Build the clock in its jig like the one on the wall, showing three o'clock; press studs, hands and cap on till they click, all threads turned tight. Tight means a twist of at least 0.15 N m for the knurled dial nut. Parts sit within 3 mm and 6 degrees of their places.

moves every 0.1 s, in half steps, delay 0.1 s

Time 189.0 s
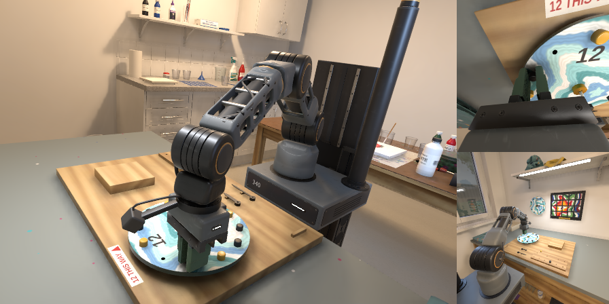C520 R496586346500600500433500574018e534508418

hold
hold
R500474506
R497448518
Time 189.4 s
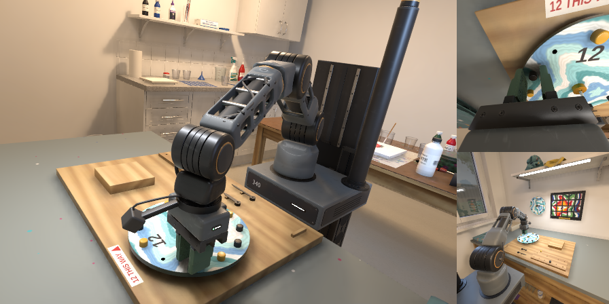C520 R496586347500600500433500574026e534508418

R494440548
R489456580
R487472598
R485486604
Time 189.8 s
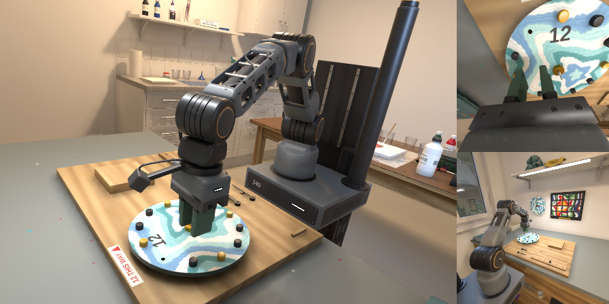C520 R494575359500600500433500574026e536498426

R485496604
R486500606
R486502608
R484502606
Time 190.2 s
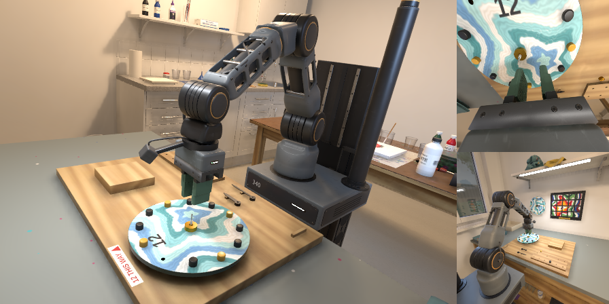C520 R492574382500600500433500574026e538486440

R485500604
R485500604
R486500606
R484502606
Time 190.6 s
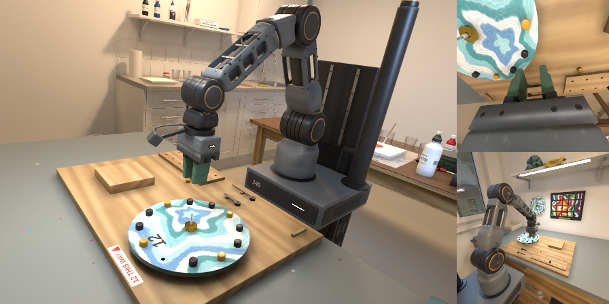C520 R489574404500600500433500574026e541479453

R484500606
R485500604
R485500604
R484500606
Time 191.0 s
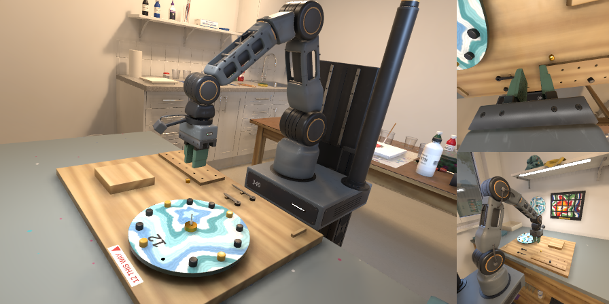C520 R486574427500600500433501574026e545475463

R484500606
R484500606
R483504605
R483510603500502500500
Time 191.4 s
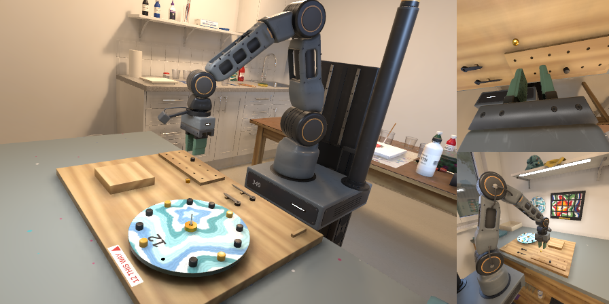C520 R483574450500600499433501574026e548473470

R485522595
R486532583
R490538553
R493538525
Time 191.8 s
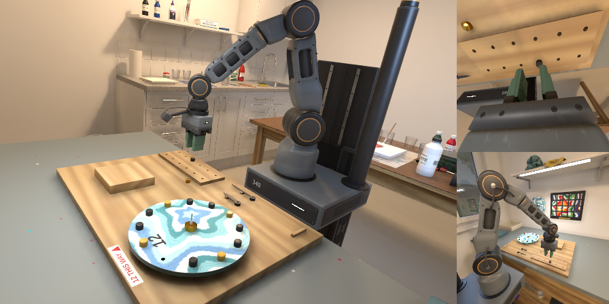C520 R480579469500600499434501575026e546473475

R496528507
R497518503
hold
R500502500
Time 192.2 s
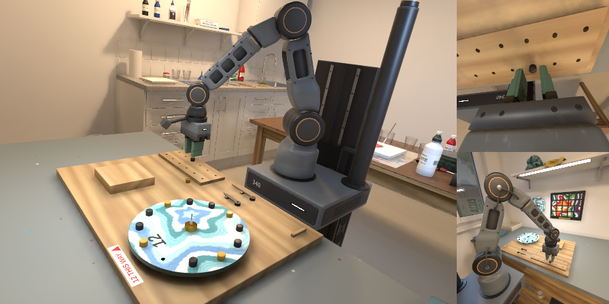C520 R480585471500600499434501575026e541475475

hold
hold
R501512498502500501500
R501522498
R501524498
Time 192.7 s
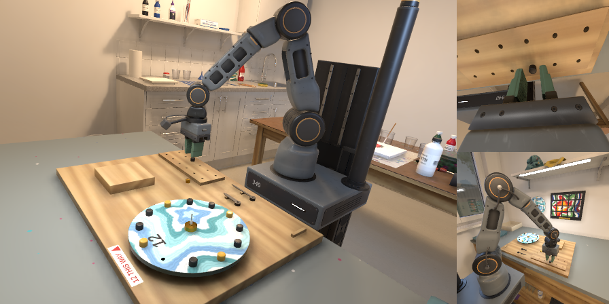C520 R480585471500600500434500575026e540475475

R498520499
hold
hold
R500500500
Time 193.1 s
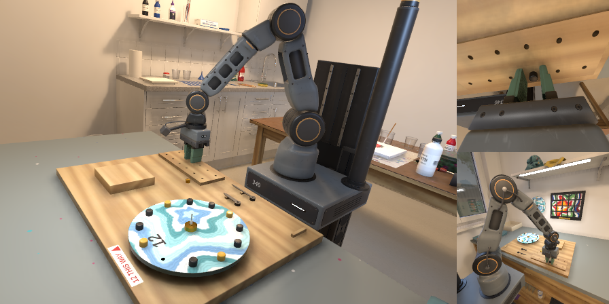C520 R480590471500600500434500575026e537476475

R500502500500498500474
hold
hold
hold
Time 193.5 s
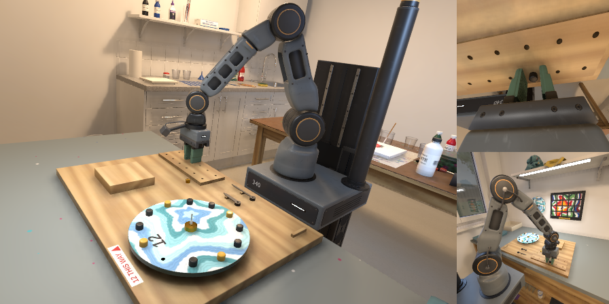C520 R480590471500600500433500574026e537476475

hold
hold
hold
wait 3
R502470494
